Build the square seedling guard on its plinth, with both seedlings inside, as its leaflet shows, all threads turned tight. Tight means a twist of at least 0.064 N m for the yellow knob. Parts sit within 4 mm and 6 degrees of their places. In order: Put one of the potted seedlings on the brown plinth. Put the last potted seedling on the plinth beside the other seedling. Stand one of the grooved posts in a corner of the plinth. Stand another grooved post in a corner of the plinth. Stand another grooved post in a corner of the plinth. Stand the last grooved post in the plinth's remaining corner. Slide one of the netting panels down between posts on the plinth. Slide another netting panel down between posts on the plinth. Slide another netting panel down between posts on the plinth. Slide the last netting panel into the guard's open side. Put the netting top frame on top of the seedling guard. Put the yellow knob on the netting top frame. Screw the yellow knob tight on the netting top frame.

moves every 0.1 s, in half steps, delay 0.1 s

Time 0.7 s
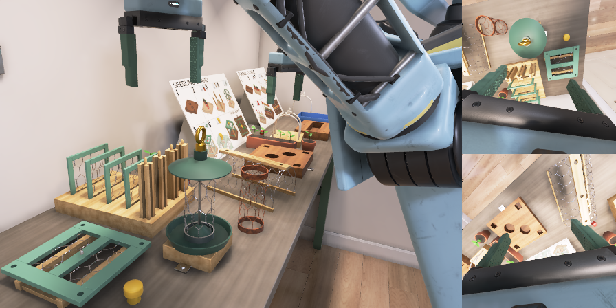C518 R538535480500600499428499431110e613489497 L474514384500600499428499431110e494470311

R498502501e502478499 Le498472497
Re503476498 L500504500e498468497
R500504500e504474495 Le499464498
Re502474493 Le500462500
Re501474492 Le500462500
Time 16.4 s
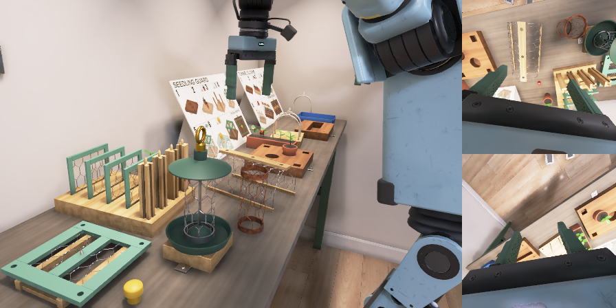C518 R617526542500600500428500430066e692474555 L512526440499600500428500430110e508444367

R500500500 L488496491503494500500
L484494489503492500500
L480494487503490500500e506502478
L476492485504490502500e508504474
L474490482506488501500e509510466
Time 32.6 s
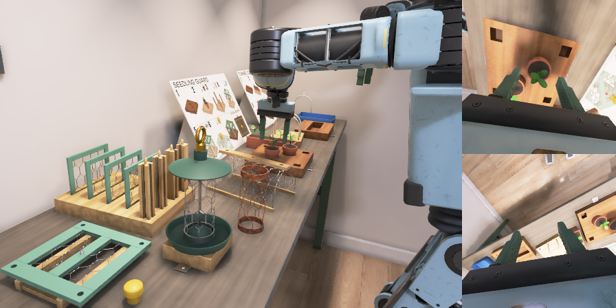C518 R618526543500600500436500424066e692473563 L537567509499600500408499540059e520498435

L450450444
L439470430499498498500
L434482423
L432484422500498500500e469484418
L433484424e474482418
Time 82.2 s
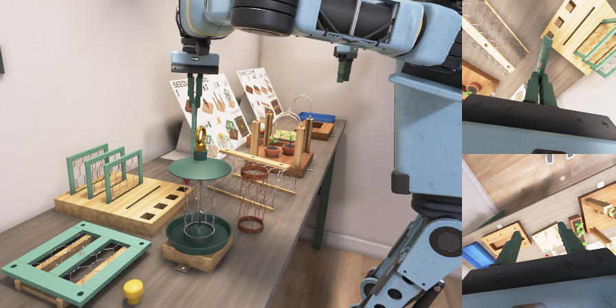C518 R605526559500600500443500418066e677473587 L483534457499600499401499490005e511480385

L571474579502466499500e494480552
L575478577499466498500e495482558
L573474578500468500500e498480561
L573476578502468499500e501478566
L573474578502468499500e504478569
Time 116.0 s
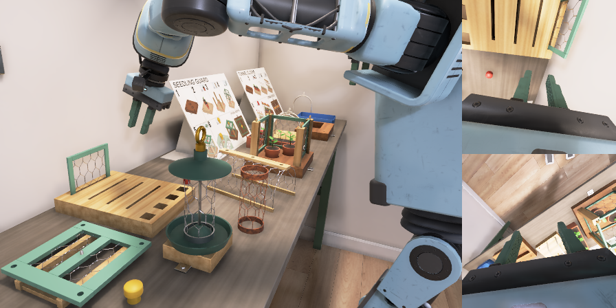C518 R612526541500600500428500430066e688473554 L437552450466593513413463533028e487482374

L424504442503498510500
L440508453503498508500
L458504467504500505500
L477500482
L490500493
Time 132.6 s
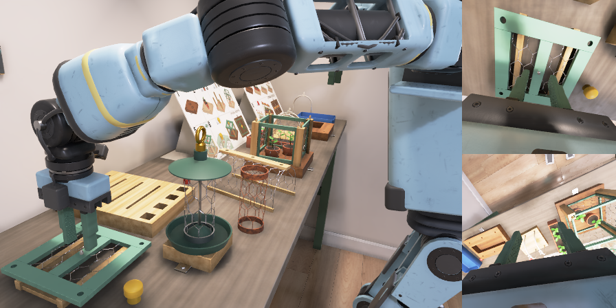C518 R590526538500600500444500417066e662473566 L438584371501600500592500461036e503496347

L500524500
L500514500
hold
hold
L500502500500500500464
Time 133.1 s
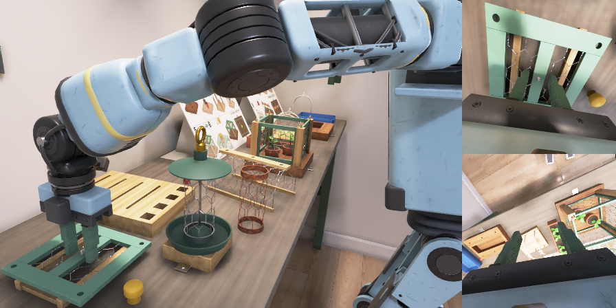C518 R590526538500600500444500417066e662473566 L438588371500600501592500461036e503498348

hold
hold
hold
hold
hold
L500480500
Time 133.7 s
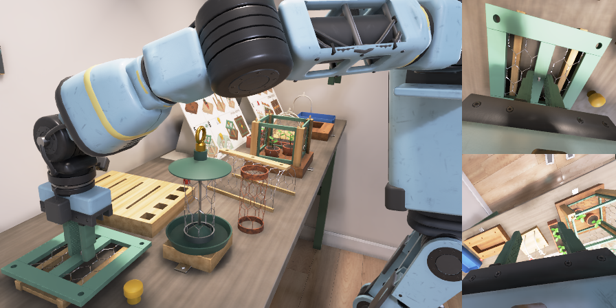C518 R590526538500600500444500417066e662473566 L438588371500600501592500461021e503498348

L500454500
L498424501
L500406500e511458477
L500396500e511456477
L500392500e512462479
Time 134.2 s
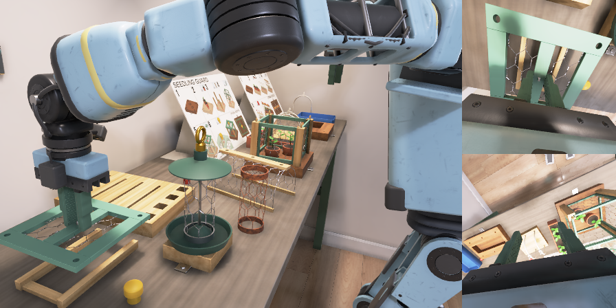C518 R590526538500600500444500417066e662473566 L438567371500600501592501461021e505488342

L503394501e509470482
L503390507500502500500e509468487
L512402525499508498500e505468497
L520410548499516498500
L531438571499526498500
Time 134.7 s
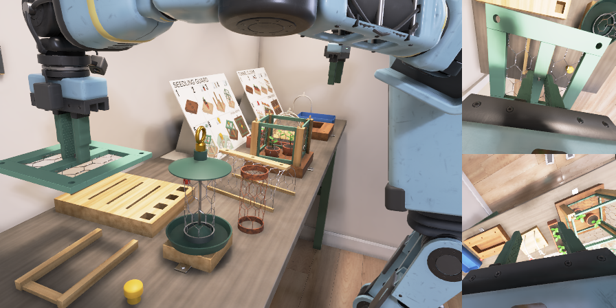C518 R590526538500600500444500417066e662473566 L441539376500600500590500456021e508480339

L537464589500532500500
L543486597500534500500
L544498599500536500500e488486530
L544504599502536499500e486484535
L547502600502536499500e484486541
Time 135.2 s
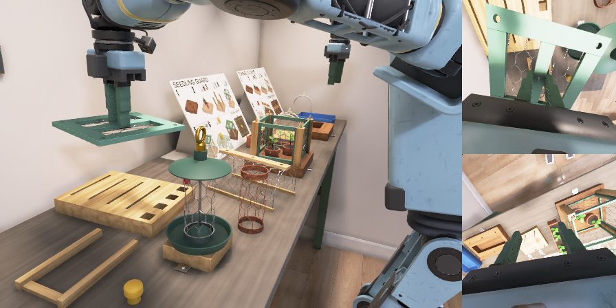C518 R590526538500600500444500417066e662473566 L452534402500600500570500429021e505476346

L550506598500536500500e483490543
L551502595500536500500e485488547
L557502593502534499500e485490549
L560500591502534499500e487492548
L564504589500534500500e487492552
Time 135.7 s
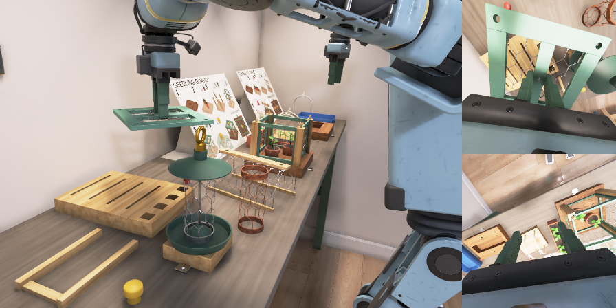C518 R590526538500600500444500417066e662473566 L467535428500600500543500410021e500473359

L565504587500534500500e489490556
L567502586502534499500e490490560
L569502585502534499500e492492563
L570504582500534500500e495494569
L571502581500534500500e498492572
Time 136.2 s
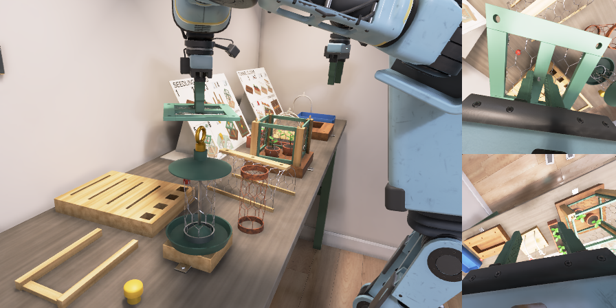C518 R590526538500600500444500417066e662473566 L486536451500600500512500401021e498471376

L573502581502534499500e502494574
L575504580502534499500e504498575
L575500580502534499500e510496577
L576504577500534500500e513500584
L576502577500532500500e517500583
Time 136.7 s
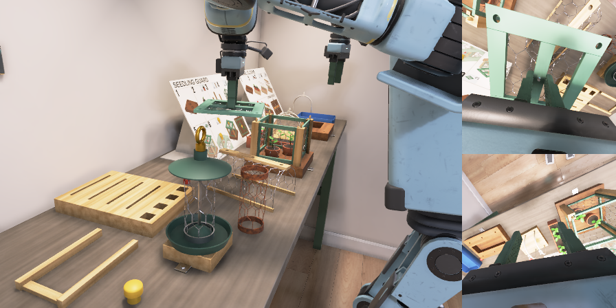C518 R590526538500600500444500417066e662473566 L506537473500600500479500402021e500469398

L575502575500532500500e522502580
L570502569502530499500e524504575
L564500561502526499500e526504565
L547504544500520500500e521506550
L530498530501514502500e515500533
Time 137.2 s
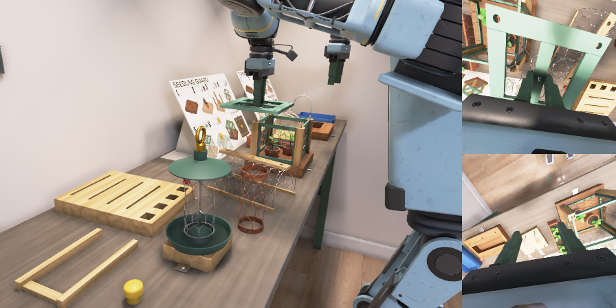C518 R590526538500600500444500417066e662473566 L524538491500600500454500411021e506470417

L515502513
hold
hold
hold
hold
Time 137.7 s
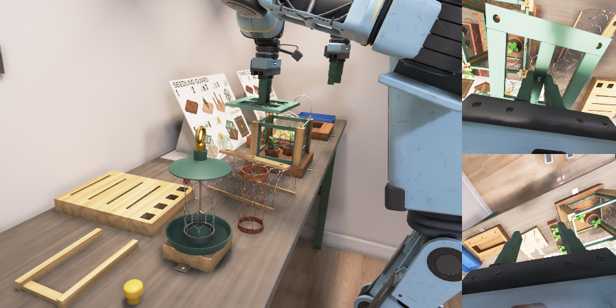C518 R590526538500600500444500417066e662473566 L526538492500600500452500412021e507470419

B496495504
B490487512
B484478520
B481473524
B480472525
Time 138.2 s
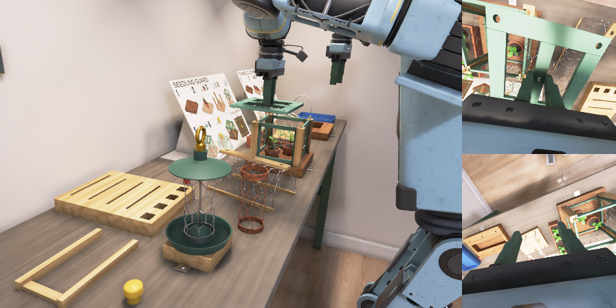C518 R594526540500600500448500414066e664473572 L532538491500600500457500410021e517470416

B482475522
B487482517
B493491509
hold
hold
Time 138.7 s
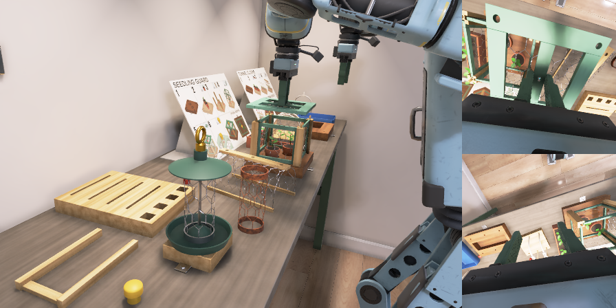C518 R599526542500600500453500412066e667473577 L539538490499600500462500408021e528470415

hold
hold
hold
L507500521
L511502545
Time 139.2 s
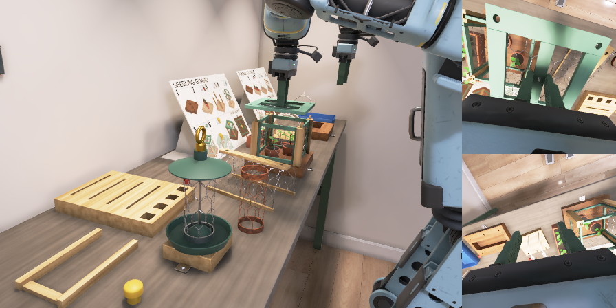C518 R598526542500600500453500412066e667473577 L539538491500600500462500408021e528471416

L517504568
L523504583
L524514583
L521524567e539520565
L511530538
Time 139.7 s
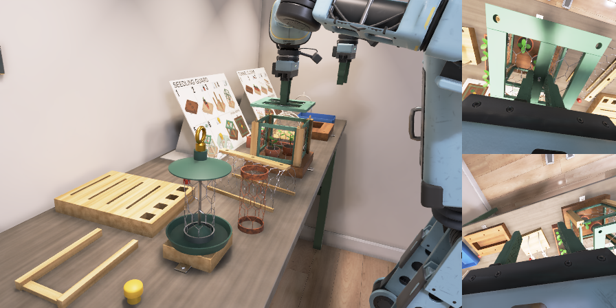C518 R598526542500600500453500412066e667473577 L545541511500600499462499408021e538476435

L503530514
L499518503
hold
L500500500
hold
hold
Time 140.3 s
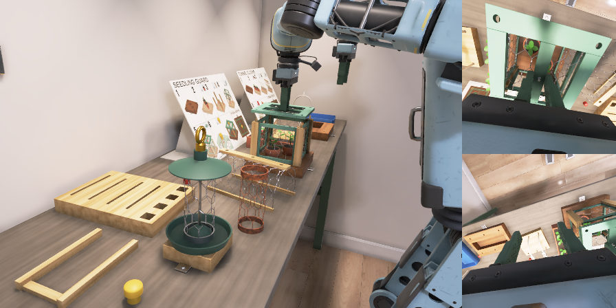C518 R598526542500600500453500412066e667473577 L545546513500600500462500408021e539479437

hold
hold
L499500498
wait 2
L500498500
hold
L501502502
L503512501
L505516502500502500500
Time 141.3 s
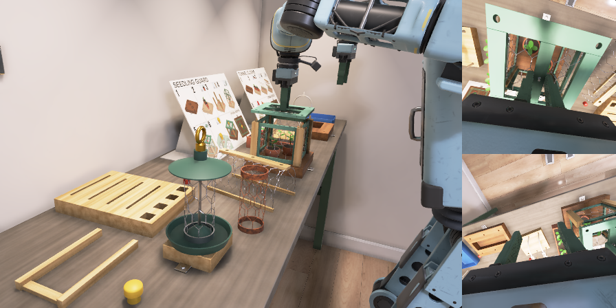C518 R598526542500600500453500412066e667473577 L545546513500600500462500408021e539479437

L505516502
L503514501
L500514500
L500516500
L500518500
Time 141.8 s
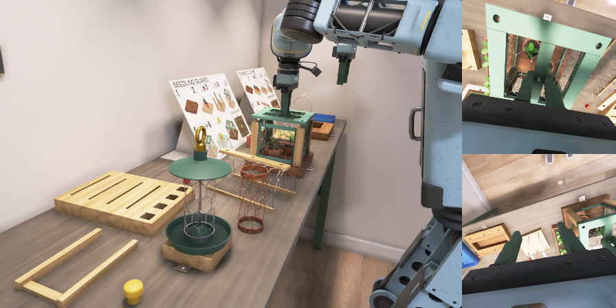C518 R598526542500600500453500412066e667473577 L546551513500600500461500408021e539482438

L500514500
L500506500
hold
hold
L500500500500500500517
hold
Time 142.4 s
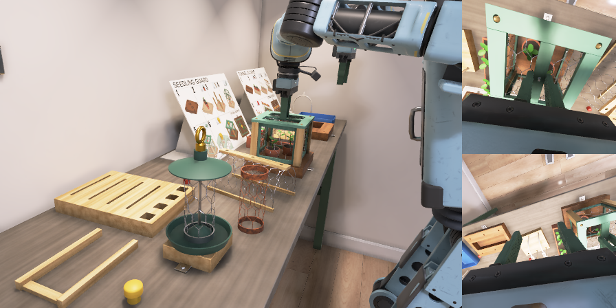C518 R598526542500600500453500412066e667473577 L546553513500600500461500408026e539483438

hold
hold
L500488500
L500468500
L490452489500500500512e495468485
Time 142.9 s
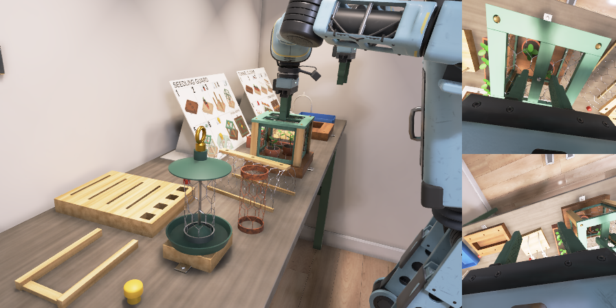C518 R598526542500600500453500412066e667473577 L546551513500600500461500408038e539481438

L471448470500498500500e481462464
L451458449500496500500e466470446
L435482434500494500500e457484432
L428496426500494500500e459492425
L425498424500494500500e463494424
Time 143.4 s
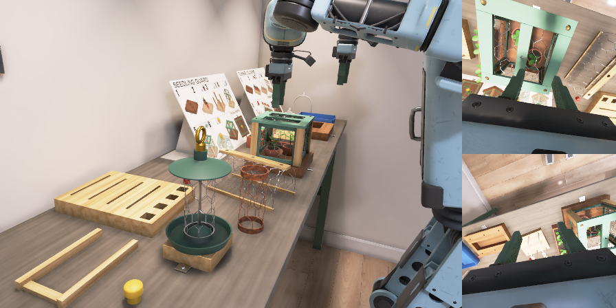C518 R598526542500600500453500412066e667473577 L534542501499600500464500407050e530475423

L428498426500494500500e468496426
L427500424499494498500e473500429
L427496424500494500500e478498429
L427498424498494501500e481500433
L429502423498494501500e484504436
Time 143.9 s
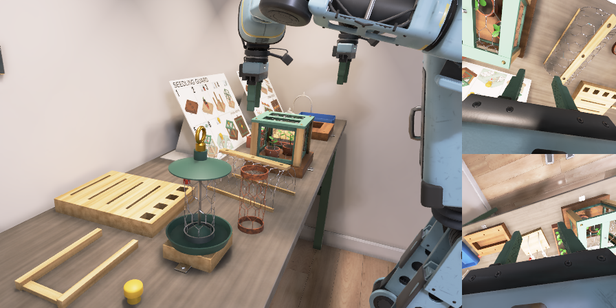C518 R598526542500600500453500412066e667473577 L512541478500600500470500405050e523474403

L431496422500494500500e490502434
L433496417500494500500e493500431
L436502414498492501500
L438500414498492501500
L442494412500494500500
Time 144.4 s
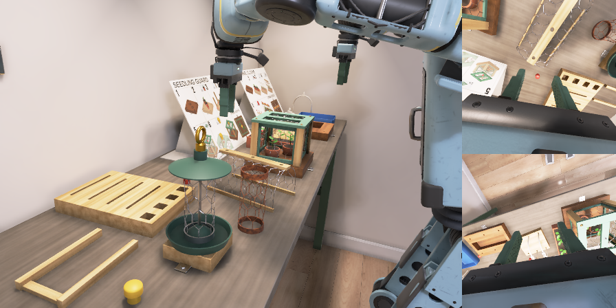C518 R598526542500600500453500412066e667473577 L495541458500600500475500403050e521476384

L448498410500494500500e505502435
L451500407500494500500e507500436
L454496406500494500500e509502435
L460500404498492501500e510506437
L462498403498492501500e514504438
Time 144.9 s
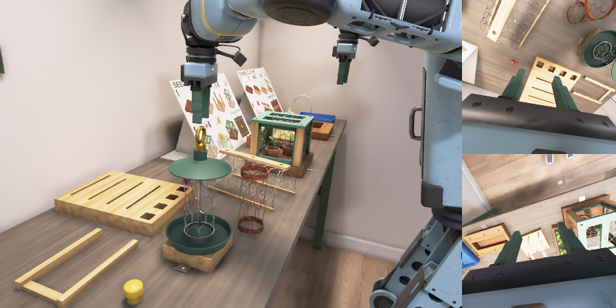C518 R598526542500600500453500412066e667473577 L482540432500600501481501402050e523477366

L467498399500494500500e516506437
L471498398500494500500e521506438
L475498398498494501500
L479496397498494501500
L483500396500494500500
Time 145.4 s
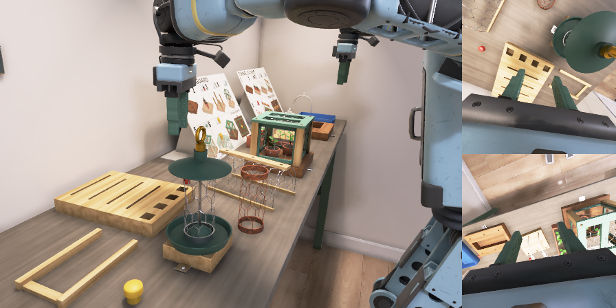C518 R598526542500600500453500412066e667473577 L474539405500600500487500401050e529479349

L485498395500492500500
L487498396500492500500
L487498396498494501500e525504457
L485498395498494501500e527502461
L485506397500494500500
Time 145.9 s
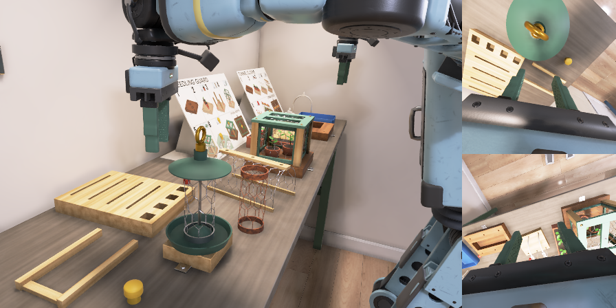C518 R598526542500600500453500412066e667473577 L470539376500600500494500400050e536481336

L488518398500494500500
L490540410498494501500
L490566429
L492588454500498500500
L497598478500498500500
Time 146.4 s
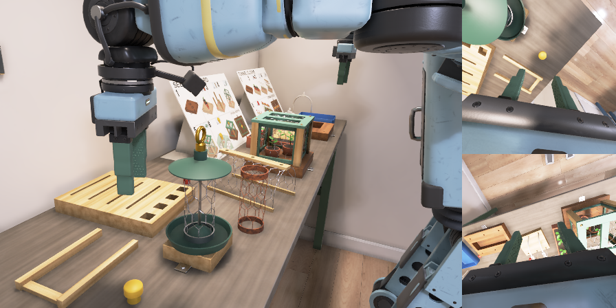C518 R598526542500600500453500412066e667473577 L466550353500600500498500400050e540487331

L497598492e488518515
L499590498
L500572500
L500552500
L500528500
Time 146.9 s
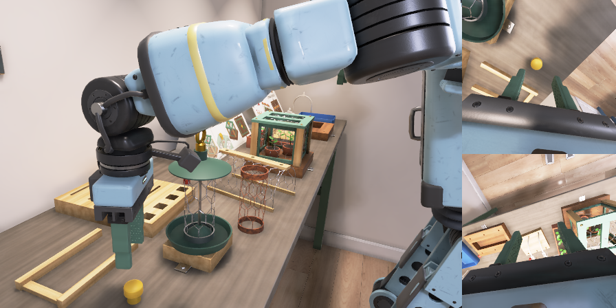C518 R598526542500600500453500412066e667473577 L466574351500600500499500400050e536493335

L501510502
hold
hold
hold
L499514503
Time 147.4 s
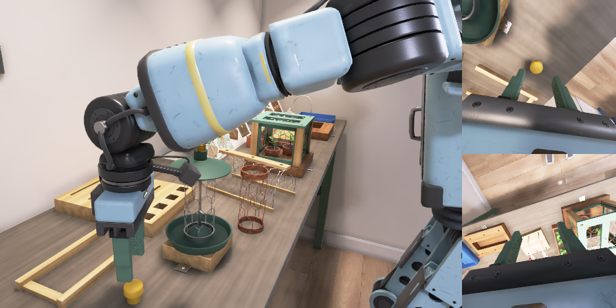C518 R598526542500600500453500412066e667473577 L466576351500600500499500400050e536493335

L498530507
L498538507
L499536504
L501536502
L500534500
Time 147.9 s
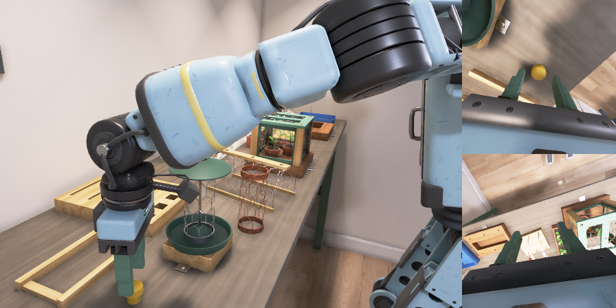C518 R598526542500600500453500412066e667473577 L466585352500600500499500400050e534497338

L498530501
L501524502
L500514500
hold
hold
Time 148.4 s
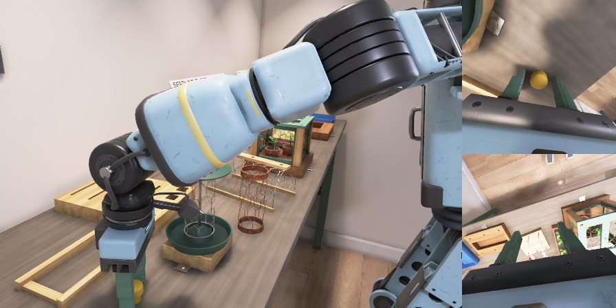C518 R598526542500600500453500412066e667473577 L466590352500600500499500400050e533500340

L500500500500500500476
hold
hold
hold
L502500499500500500496
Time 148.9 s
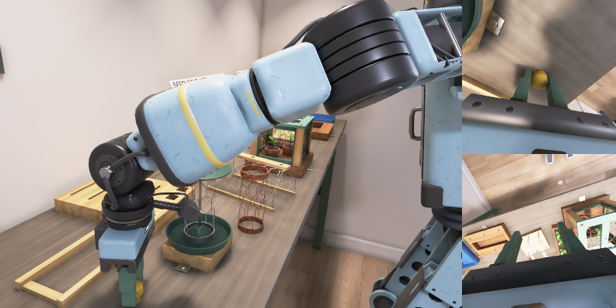C518 R598526542500600500453500412066e667473577 L466590352500600500499500400028e533500340

hold
L500500500
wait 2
L500476500
L500450500
L500422500500500500500e511462477
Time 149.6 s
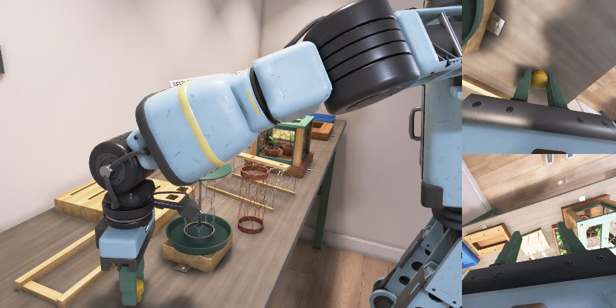C518 R598526542500600500453500412066e667473577 L466587352500600500499500400028e534497338

L500406500e515458476
L500394500e517462475
L500392500e519468476
L501392504e512468485
L501394510
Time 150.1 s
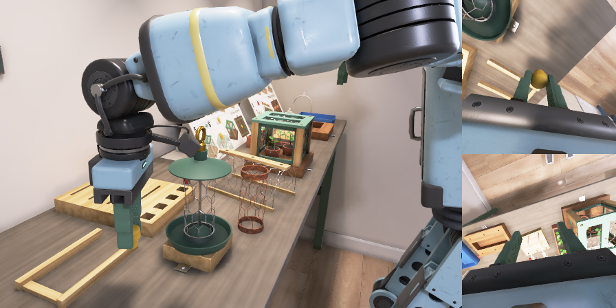C518 R598526542500600500453500412066e667473577 L466560352499600500499500400028e539487332

L504400530499496498500
L508414552499494498500
L509438581500492500500
L511464600500490500500
L514486607500490500500
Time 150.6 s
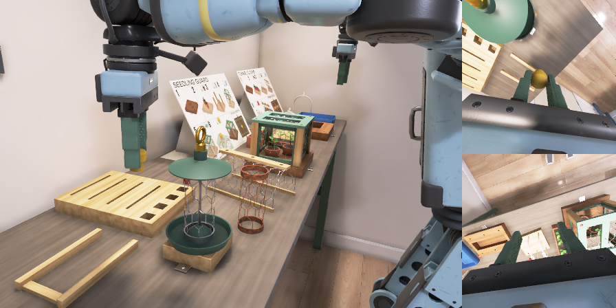C518 R598526542500600500453500412066e667473577 L468537366499600500504500400028e537481335

L515496609502490499500e472482541
L515500609502488499500e473480545
L515500609500488500500
L515502609500490500500
L517502609502490499500
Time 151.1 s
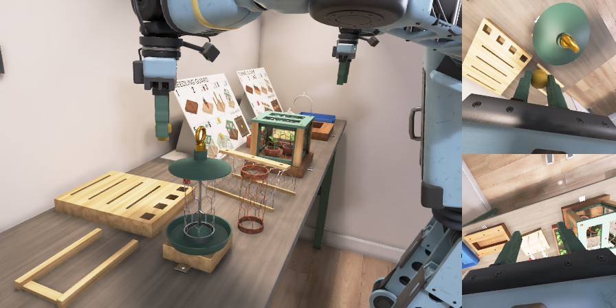C518 R598526542500600500453500412066e667473577 L472536396500600499515499401028e529478348

L521500609502488499500e477488561
L525500608500488500500e478484565
L530500606501490502500e480488564
L534504605502490499500e484492563
L538498603502488499500
